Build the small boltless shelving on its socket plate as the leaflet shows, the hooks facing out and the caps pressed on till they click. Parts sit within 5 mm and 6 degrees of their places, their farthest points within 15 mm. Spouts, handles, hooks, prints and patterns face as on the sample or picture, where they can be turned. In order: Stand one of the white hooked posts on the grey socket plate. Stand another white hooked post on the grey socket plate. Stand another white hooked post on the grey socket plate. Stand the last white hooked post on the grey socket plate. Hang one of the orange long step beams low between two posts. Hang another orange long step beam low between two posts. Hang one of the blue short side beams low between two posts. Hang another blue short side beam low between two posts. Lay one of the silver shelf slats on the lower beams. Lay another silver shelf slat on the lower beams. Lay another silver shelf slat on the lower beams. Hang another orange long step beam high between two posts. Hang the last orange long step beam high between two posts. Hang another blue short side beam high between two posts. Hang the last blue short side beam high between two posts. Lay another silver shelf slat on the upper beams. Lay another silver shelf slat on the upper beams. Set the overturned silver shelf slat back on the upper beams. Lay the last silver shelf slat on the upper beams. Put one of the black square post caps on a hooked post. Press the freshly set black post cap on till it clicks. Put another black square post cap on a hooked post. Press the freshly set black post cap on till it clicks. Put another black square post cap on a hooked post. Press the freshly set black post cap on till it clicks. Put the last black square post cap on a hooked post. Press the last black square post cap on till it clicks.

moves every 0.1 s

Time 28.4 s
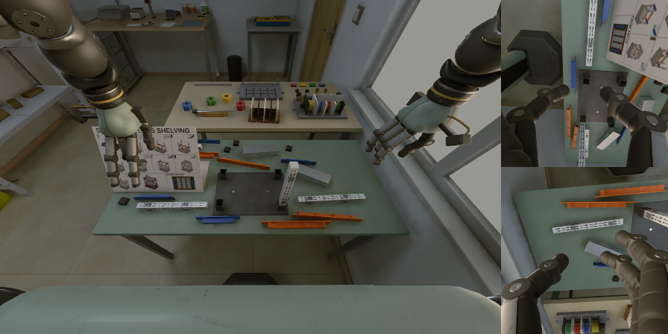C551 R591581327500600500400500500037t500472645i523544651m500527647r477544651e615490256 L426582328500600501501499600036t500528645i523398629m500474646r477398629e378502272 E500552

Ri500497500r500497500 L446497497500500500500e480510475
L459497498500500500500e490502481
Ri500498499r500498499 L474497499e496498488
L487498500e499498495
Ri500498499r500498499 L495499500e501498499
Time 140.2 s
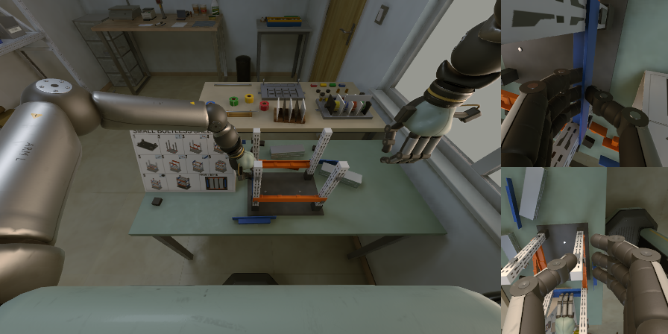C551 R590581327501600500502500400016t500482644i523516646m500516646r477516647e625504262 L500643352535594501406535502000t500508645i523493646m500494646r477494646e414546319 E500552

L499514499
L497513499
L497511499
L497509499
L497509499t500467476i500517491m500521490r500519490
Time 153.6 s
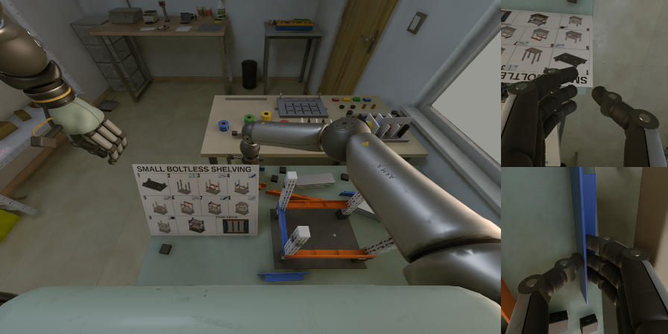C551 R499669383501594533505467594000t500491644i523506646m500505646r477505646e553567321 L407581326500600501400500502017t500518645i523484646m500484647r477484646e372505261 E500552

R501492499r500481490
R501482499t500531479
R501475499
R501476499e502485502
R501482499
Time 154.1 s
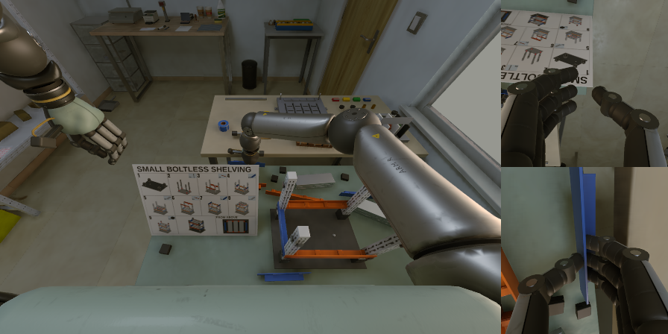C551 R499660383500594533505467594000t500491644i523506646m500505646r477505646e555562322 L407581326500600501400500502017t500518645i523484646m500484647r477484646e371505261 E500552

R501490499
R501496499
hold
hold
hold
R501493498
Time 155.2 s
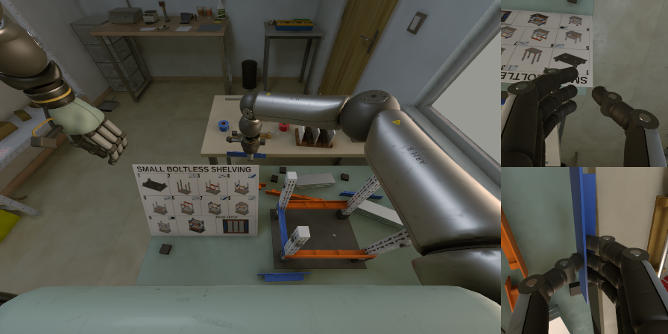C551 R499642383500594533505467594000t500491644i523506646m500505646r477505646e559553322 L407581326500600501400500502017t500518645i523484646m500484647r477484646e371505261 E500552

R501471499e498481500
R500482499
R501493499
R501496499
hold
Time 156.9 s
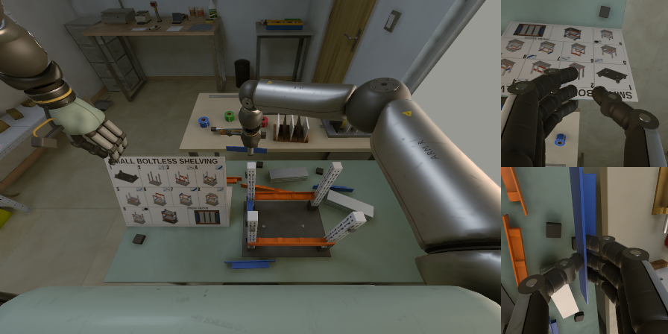C551 R498635383500594533505467594000t500491644i523506646m500505646r477505646e557547323 L406581327499600501400499502017t500518645i523484646m500484647r477484646e370505262 E500552

B492474500
B496488500
hold
hold
hold
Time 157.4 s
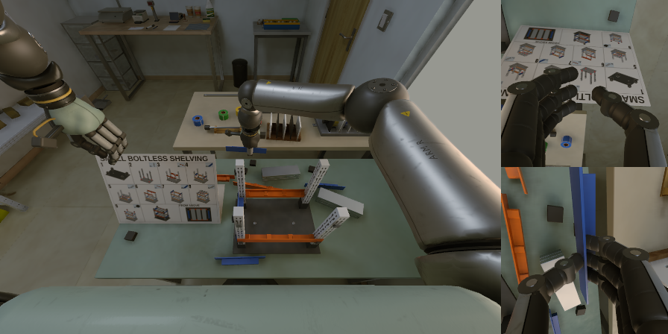C551 R499636383500594533505467594000t500491644i523506646m500505646r477505646e559547322 L406581327500600501400500502017t500518645i523484646m500484647r477484646e372505262 E500552

hold
hold
hold
hold
hold
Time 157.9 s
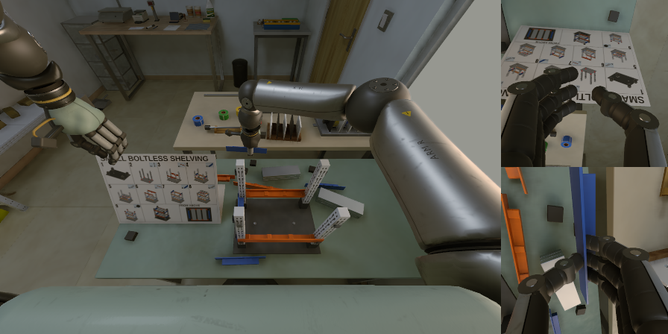C551 R499635383500594533505467594000t500491644i523506646m500505646r477505646e559547322 L407581326500600501400500502017t500518645i523484646m500484647r477484646e371505262 E500552

hold
R505495495500498500500
R511489490500494500500t500530480i500481490m500481490
R520481483500489500500
R528474476500484500500
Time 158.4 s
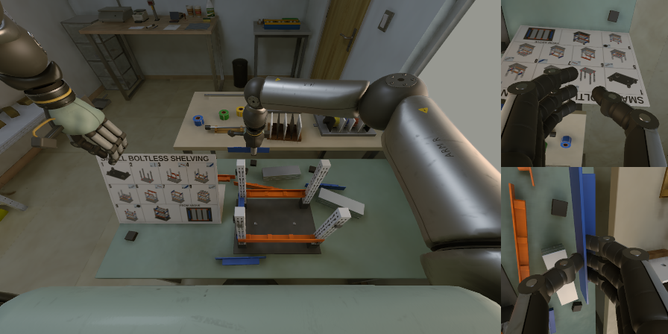C551 R503631379498594533496467594000t500491644i523506646m500505646r477505646e567544321 L407581326500600501400500502017t500518645i523484646m500484647r477484646e372505261 E500552

R535467470500480500500
R538464467500478500500
R540462465500477500500e558478475
R540460465499476500500e556479470
R539461465499476500500e552483466
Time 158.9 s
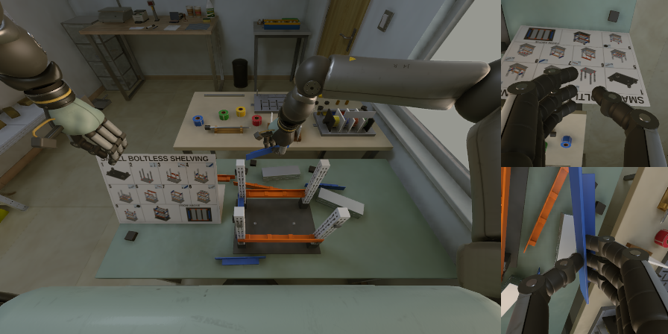C551 R522612363485594531459465584000t500491644i523506646m500505646r477505646e599533310 L406581326500600501400500502017t500518645i523484646m500484647r477484646e371505262 E500552

R540461465499475500500
R540462466500476500500e544483458
R540461466500476500500e540482455
R539462465499476499500e534488457
R538466466499476499500e528490458
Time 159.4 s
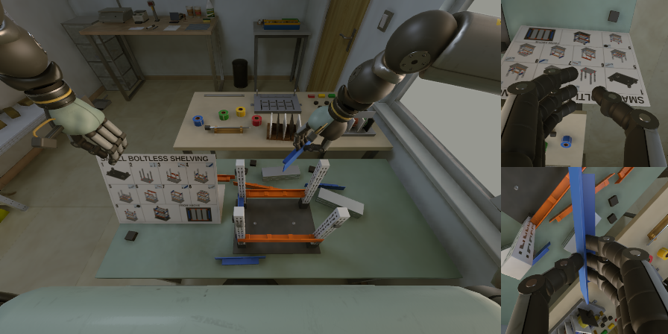C551 R543592344473594522426465558000t500491644i523506646m500505646r477505646e623525287 L406581327500600501400500502017t500518645i523484646m500484647r477484646e371505262 E500552

R538473467499474500500e525491457
R537483468500473500500e521496460
R535496469500472500500e517501466
R533507471499472500500e515508474
R527521476499476500500e512514483
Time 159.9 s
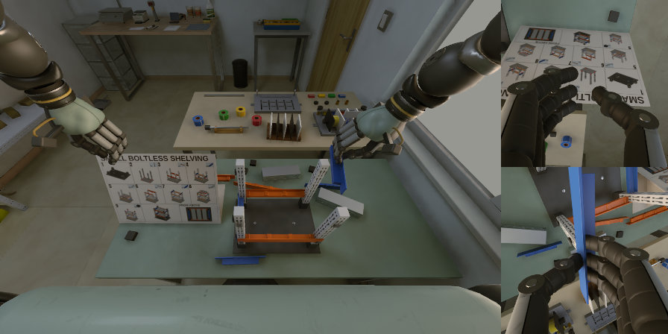C551 R562586327466594507407466514000t500491644i523506646m500505646r477505646e635525266 L406581327500600501400500502017t500518645i523484646m500484647r477484646e371505262 E500552

R521534481500482500500
R514546487500488500500
R508554492500493499500
R505559494500496499500
R505561494500497500500
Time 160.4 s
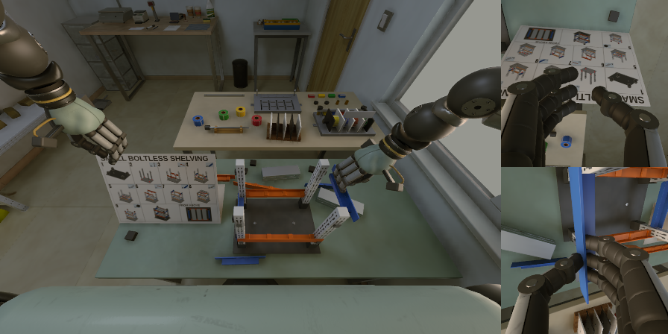C551 R569612321466594500406466494000t500491644i523506646m500505646r477505646e639537263 L406581327500600501400500502017t500518645i523484646m500484647r477484646e371505262 E500552

R504555494500498500500
R503547495500498500500
R499535496501498500500
R495524497
R490512498
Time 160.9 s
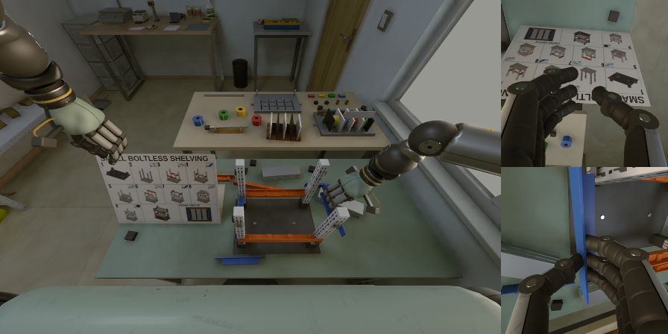C551 R569636319466594498406466490000t500491644i523506646m500505646r477505646e639544265 L406581327500600501400500502017t500518645i523484646m500484647r477484646e371505262 E500552

R488504498500500500500
R491500499
hold
hold
hold
R498498498500499500500
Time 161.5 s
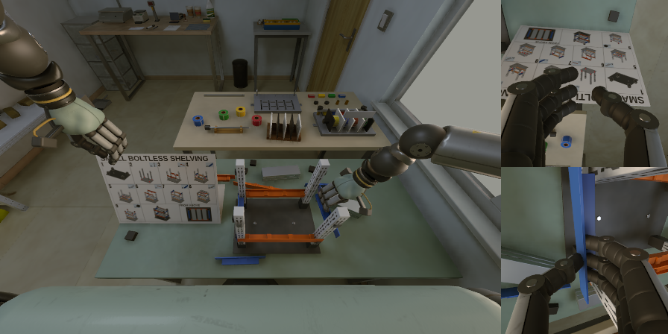C551 R566637319466594498406466490000t500491644i523506646m500505646r477505646e638544268 L406581327500600501400500502017t500518645i523484646m500484647r477484646e371505262 E500552

R497497498500498501500
R496497498500496501500
R495498499500495500500
R496499502500496500500
R498499504
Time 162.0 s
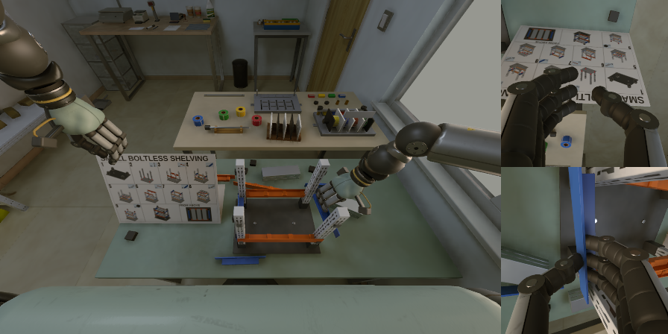C551 R564637319466594496408465484000t500491644i523506646m500505646r477505646e637543271 L406581327500600501400500502017t500518645i523484646m500484647r477484646e371505262 E500552

R498499503500501500500
R498500501500504500500
R497500499500507500500
R496500498500509500500
R494501498500507500500
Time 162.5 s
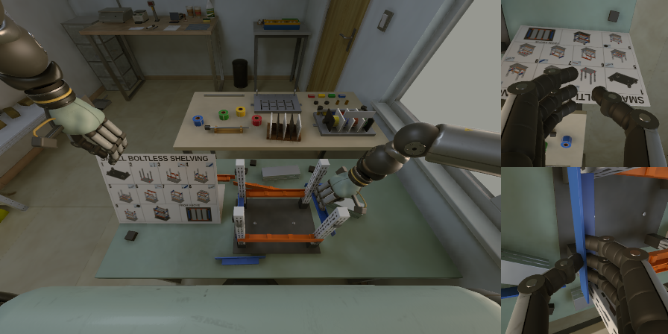C551 R563637320465594499406465493000t500491644i523505645m500505646r477505646e637544271 L406581327500600501400500502017t500518645i523484646m500484647r477484646e371505262 E500552

R492502498500505500500
R491503498500503500500i500484491r500480489
R492504498500502500500t500531480i500486492
R493504498
R494504498
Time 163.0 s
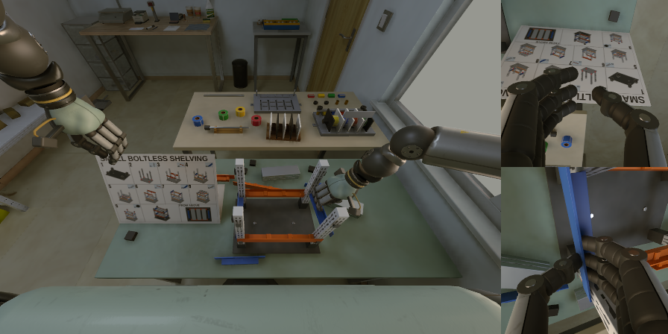C551 R560638320466594500406466498000t500490644i523503644m500504645r477505647e636544272 L406581327500600501400500502017t500518645i523484646m500484647r477484646e371505262 E500552

R494503498
hold
hold
R497500498
R500498499500500500500i500487493
R504497498
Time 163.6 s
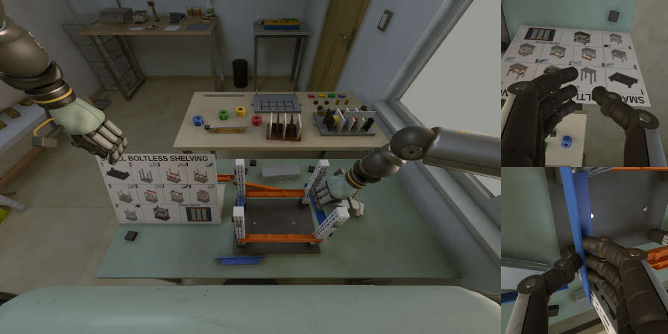C551 R561638319466594500406466498000t500490644i523504645m500504646r477505647e636544272 L406581327500600501400500502017t500518645i523484646m500484647r477484646e371505262 E500552

R508496497501501500500
R511496496502501500500
R511496496i500483491
R509496497501500500500t500530481i500480489m500481489r500483491
R507497498
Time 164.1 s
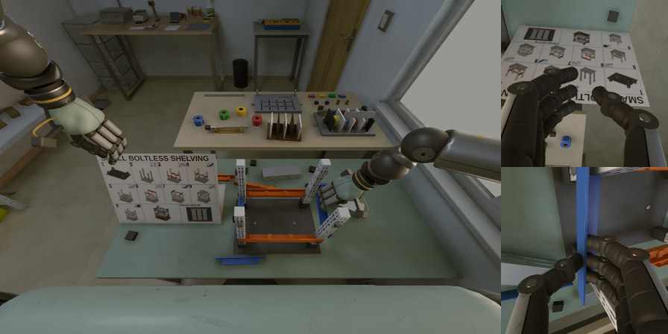C551 R565637318466594503406466499000t500491644i523507646m500505646r477503645e639545266 L406581327500600501400500502017t500518645i523484646m500484647r477484646e371505262 E500552

hold
hold
hold
hold
hold
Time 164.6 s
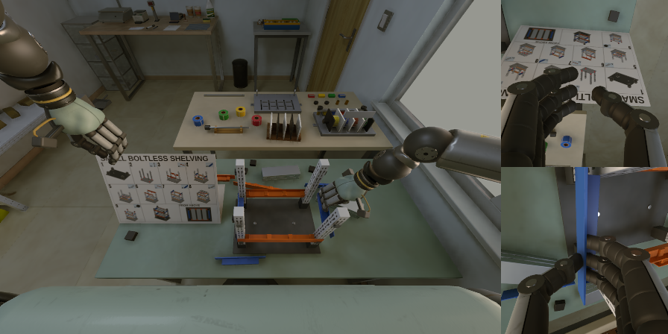C551 R566637318466594503406466498000t500491644i523507646m500505646r477503645e639545265 L406581327500600501400500502017t500518645i523484646m500484647r477484646e371505262 E500552

hold
R499499499
hold
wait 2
R499500499499490499500
R499500499498482497500
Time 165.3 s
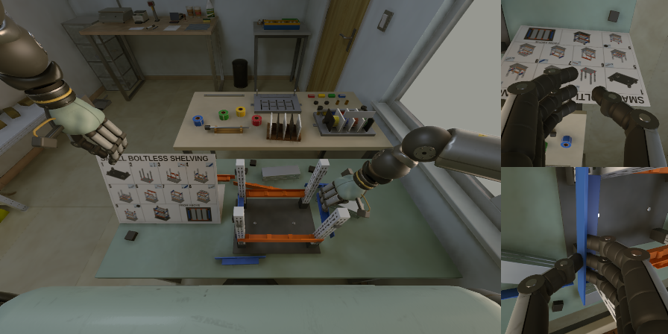C551 R565637319467594500406467493000t500491644i523507646m500505646r477503645e638545268 L406581327500600501400500502017t500518645i523484646m500484647r477484646e371505262 E500552

R497500499499485498500
R495499500500491499500i500479489r500484492
R496499501500495500500
R498499503500498500500
R498500503500502500500
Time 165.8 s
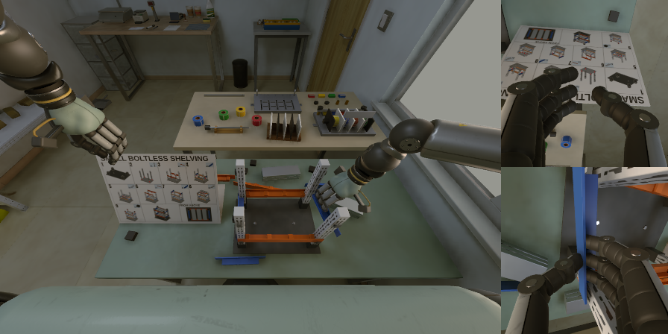C551 R564637319469595494408469477000t500491644i523506646m500505646r477504646e635543274 L406581327500600501400500502017t500518645i523484646m500484647r477484646e371505262 E500552

R498500501500505500500
R497500500500507500500
R496500499500508500500
R494500498500507500500
R493501497500505500500
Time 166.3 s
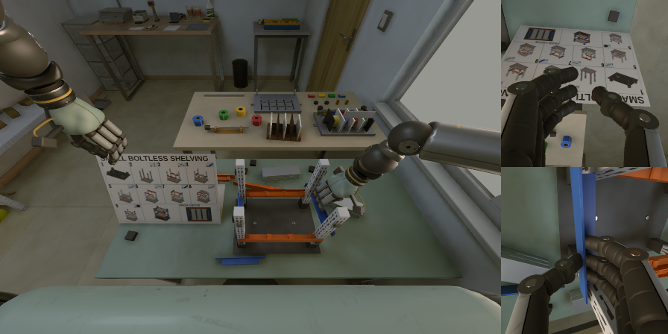C551 R562637320469595497406469489000t500490644i523505645m500505646r477504646e635543274 L406581327500600501400500502017t500518645i523484646m500484647r477484646e371505262 E500552

R493503497500503500500i500483490r500482490
R493504497500502500500
R493504498
R494504498
hold
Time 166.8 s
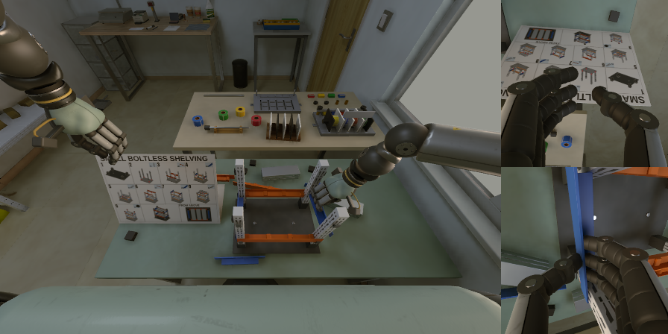C551 R560638320469595498405469492000t500490644i523504645m500504645r477504646e634544275 L406581327500600501400500502017t500518645i523484646m500484647r477484646e371505262 E500552

hold
hold
R497501498
R500500498500500500500e500497500
R504498498
R508497497501501500500
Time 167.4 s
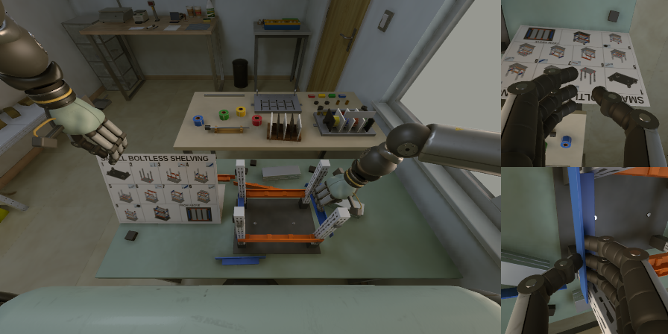C551 R562638319470595499405470492000t500490644i523505645m500505646r477504646e635543274 L406581327500600501400500502017t500518645i523484646m500484647r477484646e371505262 E500552

R511496496502501501500
R512496495502500501500
R510496496501500500500
R507497497i500478489m500480489r500484492
hold
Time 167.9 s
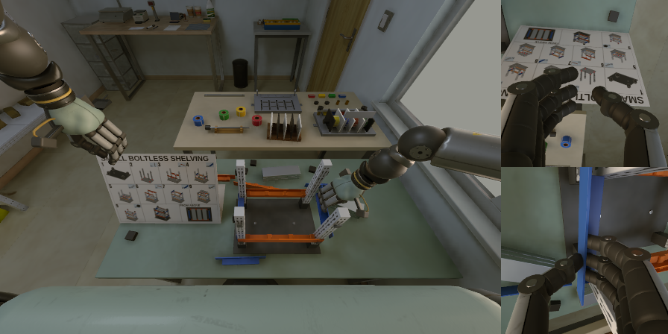C551 R565637318469595502405469493000t500491644i523507646m500505646r477503645e638545268 L406581327500600501400500502017t500518645i523484646m500484647r477484646e371505262 E500552

hold
hold
hold
hold
hold
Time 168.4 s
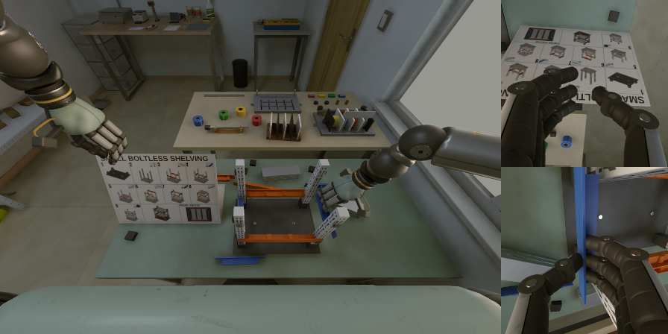C551 R566637318469595501405469493000t500491644i523506646m500505646r477503646e638544268 L406581327500600501400500502017t500518645i523484646m500484647r477484646e371505262 E500552

R499499499500495498500
R498498500500490496500
R495498501500490497500
R494499500500493499500
R496500500500496500500
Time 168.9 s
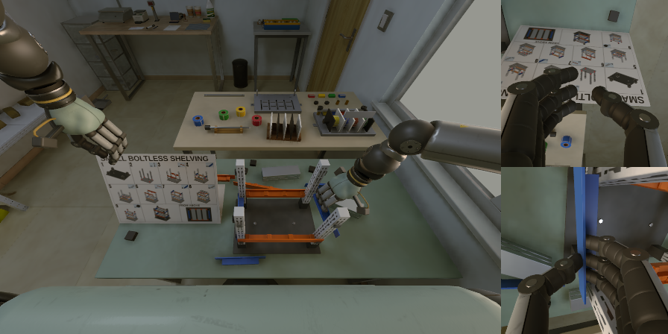C551 R564637319473596497406473480000t500491644i523506646m500505646r477503646e635542273 L406581327500600501400500502017t500518645i523484646m500484647r477484646e371505262 E500552

R498499502
R499499503500502500500
R498500502500504500500
R497501500500507500500
R495500499500508500500
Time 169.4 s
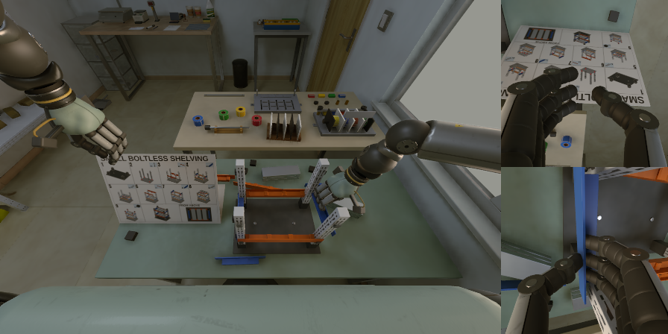C551 R563638320473596499405473486000t500491644i523506646m500505646r477504646e635543275 L406581327500600501400500502017t500518645i523484646m500484647r477484646e371505262 E500552

R494500498500507500500
R493501498500505500500
R493503498500503500500i500483490
R493504498501502501500
R493504498501501501500
